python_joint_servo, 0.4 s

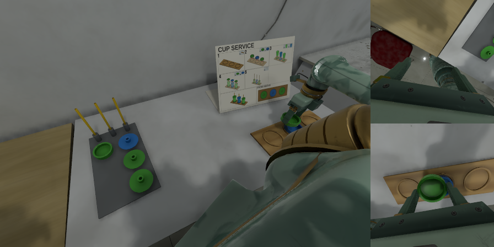R joints 121 129 -109 98 112 -108 22, 168 -664 79, -2 0 -100, -27 -96 0, 69. L joints 128 66 -100 135 144 -113 104, 366 256 245, 0 0 -100, -2 -100 0, 102. Torso joints 245. Base. Head -43 49. Camera 163 -54 521, 48 -45 -75, -68 -73 0
right.servo_j([2.108, 2.247, -1.895, 1.712, 1.960, -1.889, 0.382])
right.gripper.move(0.069)
left.servo_j([2.235, 1.148, -1.742, 2.353, 2.522, -1.971, 1.823])
left.gripper.move(0.102)
torso.move(0.245)
base.move(0.000, 0.000, 0.000)
head.move(-0.751, 0.852)

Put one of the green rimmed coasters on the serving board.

right.servo_j([2.206, 2.170, -1.869, 1.271, 1.925, -1.913, 0.101])
right.gripper.move(0.059)
left.servo_j([2.231, 1.147, -1.743, 2.350, 2.519, -1.970, 1.821])
